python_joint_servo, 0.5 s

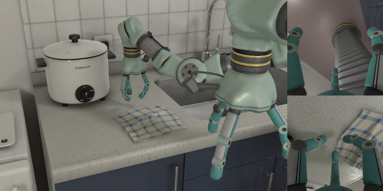R joints 57 31 52 61 83 154 -47, 420 -665 905, 0 0 -100, -7 100 0, 42, tips 0 -29 146, 25 14 146, -25 14 146. L joints 107 11 -92 95 -109 110 -41, 452 -22 1075, 0 0 -100, 0 -100 0, 142, tips 0 82 147, 71 -41 147, -71 -41 147. Torso joints 374. Camera 784 371 1398, -33 -85 -41, -93 37 0
right.servo_j([0.996, 0.545, 0.908, 1.066, 1.442, 2.681, -0.817])
right.gripper.move(0.042)
right.move_thumb(0.000, -0.029, 0.146)
right.move_index(0.025, 0.014, 0.146)
right.move_middle(-0.025, 0.014, 0.146)
left.servo_j([1.867, 0.184, -1.597, 1.654, -1.899, 1.916, -0.723])
left.gripper.move(0.142)
left.move_thumb(0.000, 0.082, 0.147)
left.move_index(0.071, -0.041, 0.147)
left.move_middle(-0.071, -0.041, 0.147)
torso.move(0.374)

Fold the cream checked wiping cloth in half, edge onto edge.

right.servo_j([0.946, 0.455, 1.039, 1.211, 1.385, 2.635, -0.848])
right.move_index(0.025, 0.015, 0.146)
right.move_middle(-0.025, 0.015, 0.146)
left.servo_j([1.866, 0.183, -1.598, 1.654, -1.900, 1.915, -0.721])
torso.move(0.375)
